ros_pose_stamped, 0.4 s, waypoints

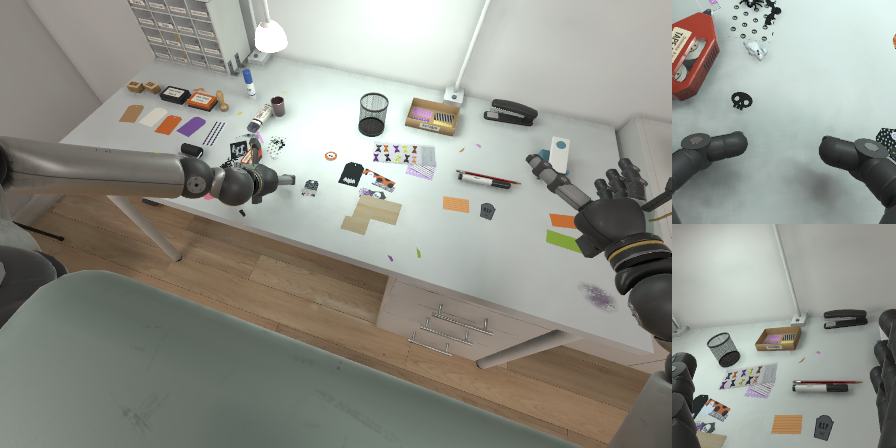R 565 -233 289, 94 33 -11, 30 -93 -20, 126, tips 0 -75 145, 23 74 147, 0 74 147, -23 74 147. L 582 362 24, 71 9 -69, 17 -98 6, 46, tips 0 33 129, 23 -103 129, 0 -32 131, -23 -103 128. Camera 118 24 671, 50 17 -85, 33 -94 0
right_pose: {position: {x: 0.5645, y: -0.2334, z: 0.2893}, orientation: {x: -0.744, y: -0.049, z: -0.642, w: 0.179}}
right_gripper: {position: 0.1261}
right_thumb: {thumb_x: 0.0000, thumb_y: -0.0753, thumb_z: 0.1451}
right_index: {index_x: 0.0230, index_y: 0.0737, index_z: 0.1467}
right_middle: {middle_x: 0.0000, middle_y: 0.0737, middle_z: 0.1467}
right_ring: {ring_x: -0.0230, ring_y: 0.0737, ring_z: 0.1467}
left_pose: {position: {x: 0.5823, y: 0.3624, z: 0.0235}, orientation: {x: -0.916, y: -0.091, z: -0.391, w: 0.008}}
left_gripper: {position: 0.0464}
left_thumb: {thumb_x: 0.0000, thumb_y: 0.0325, thumb_z: 0.1292}
left_index: {index_x: 0.0230, index_y: -0.1026, index_z: 0.1291}
left_middle: {middle_x: 0.0000, middle_y: -0.0316, middle_z: 0.1305}
left_ring: {ring_x: -0.0230, ring_y: -0.1033, ring_z: 0.1285}

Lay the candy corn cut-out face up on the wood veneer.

right_pose: {position: {x: 0.5645, y: -0.2335, z: 0.2893}, orientation: {x: -0.745, y: -0.055, z: -0.639, w: 0.183}}
right_index: {index_x: 0.0230, index_y: 0.0736, index_z: 0.1468}
right_middle: {middle_x: 0.0000, middle_y: 0.0736, middle_z: 0.1468}
right_ring: {ring_x: -0.0230, ring_y: 0.0736, ring_z: 0.1468}
left_pose: {position: {x: 0.5778, y: 0.3449, z: 0.0235}, orientation: {x: -0.916, y: -0.097, z: -0.389, w: 0.005}}
left_thumb: {thumb_x: 0.0000, thumb_y: 0.0328, thumb_z: 0.1292}
left_index: {index_x: 0.0230, index_y: -0.1024, index_z: 0.1295}
left_middle: {middle_x: 0.0000, middle_y: -0.0315, middle_z: 0.1313}
left_ring: {ring_x: -0.0230, ring_y: -0.1024, ring_z: 0.1295}
